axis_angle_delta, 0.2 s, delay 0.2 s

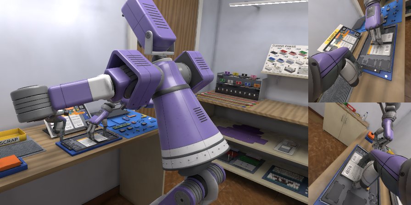R 400 98 830, 0 5 -100, -1 100 5, 55, tips 16 11 125, 24 81 125, 6 81 125, -10 43 56. L 423 285 865, -1 1 -100, -71 71 1, 0, tips 21 -44 80, 17 -47 124, 7 -43 74, -10 -40 66. Base. Camera -536 728 1316, 64 -72 -25, -74 -67 5

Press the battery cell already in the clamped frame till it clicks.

right gripper: 6.2; thumb: 0.1 -0.4 0.0; index: 0.0 0.3 0.0; middle: 0.0 0.3 0.0; ring: 0.0 0.0 0.0
left position: 0.0 0.0 0.0; thumb: 0.1 0.0 0.0; index: 0.0 -0.1 0.1; middle: 0.0 0.0 0.0; ring: 0.0 -0.1 0.0
base: 0.0 0.0 0.0
